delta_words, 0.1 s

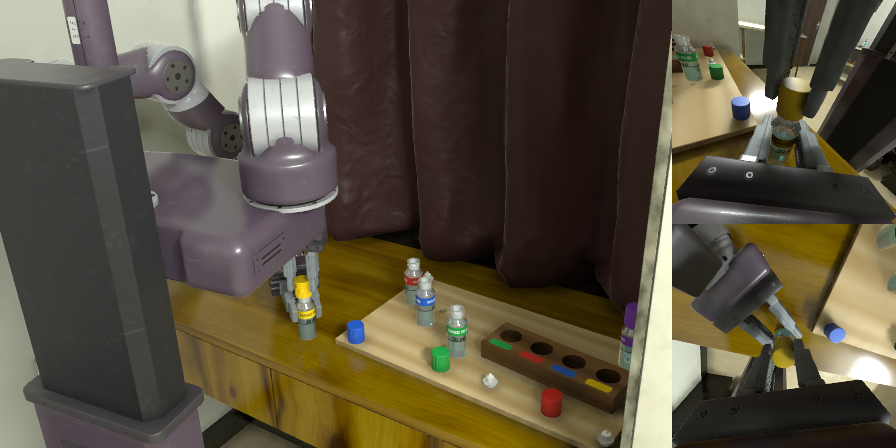R -101 656 1175, 0 100 -1, 98 0 -20, 29. L -100 715 1174, 26 27 -93, -96 0 -27, 33. Base. Camera 770, -3 42 91, 100 6 0

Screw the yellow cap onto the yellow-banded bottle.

R right 1 near 2 tipaway 0 close 5 L right 0 tipaway 0 close 3 B500500500
